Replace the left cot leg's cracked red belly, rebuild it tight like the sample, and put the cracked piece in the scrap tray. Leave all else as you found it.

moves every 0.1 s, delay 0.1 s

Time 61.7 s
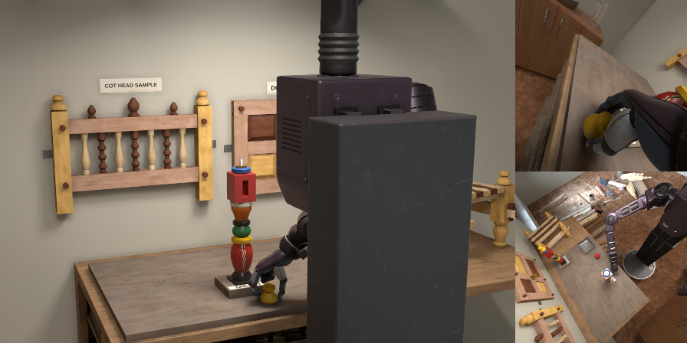C511 R509650628500600500401500514036t512514604i520563605m505562605r492536547l482535543e577560615

R500500500t500497500i500503500m500503500
Rt500496500i500505500m500505500
Rt500495500i500506500m500507500r500500502l500500502
Rt500497500i500504500m500505500r500498505l500498504
Rr500499503l501498505
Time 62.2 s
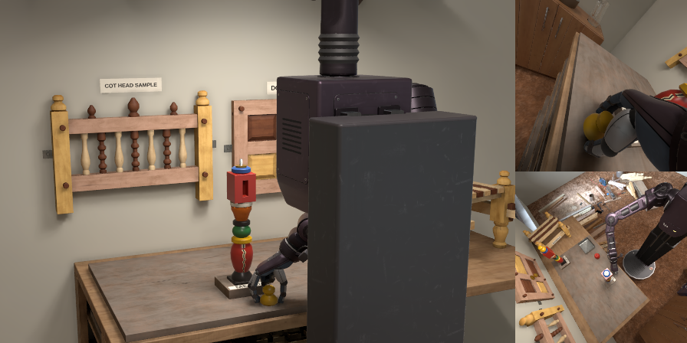C511 R509651628500600500401500514048t512509605i520569605m505569605r492536548l482535544e577560615

Rt501500500r500498505l500499503
hold
Rl500500501
Rr500500502l501499502
hold
hold
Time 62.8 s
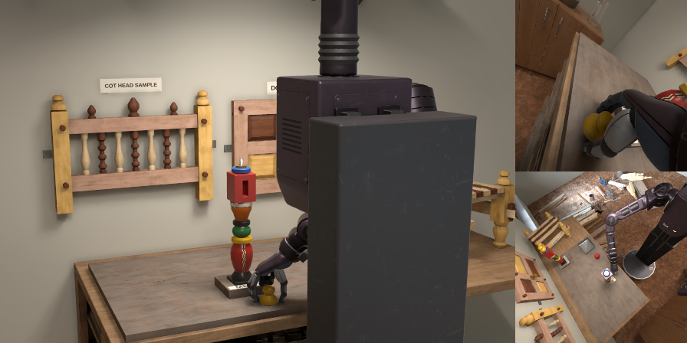C511 R509651628500600500401500514049t513508605i520570605m505570605r492534555l482533549e577560615

R500490498t500497500i500504500m500503500l500500501
R500479499
R501464501t500497500
R502455504
R504454508
